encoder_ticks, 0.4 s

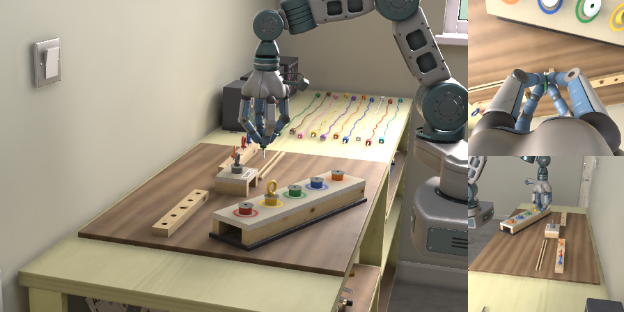R joints 60 -73 21 90 -2 69 -16, 539 -46 163, 0 1 -100, 86 51 0, 9, tips 0 -14 157, 16 0 157, 0 15 157, -15 0 157. Torso joints 568. Base. Camera 112 1625 614, 27 -92 -28, -96 -29 3
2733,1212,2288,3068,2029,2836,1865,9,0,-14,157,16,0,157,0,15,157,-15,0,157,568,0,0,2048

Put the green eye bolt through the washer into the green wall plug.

2728,1068,2199,3190,2039,2803,1475,0,0,-7,154,3,0,151,1,5,152,-5,0,152,568,0,0,2048
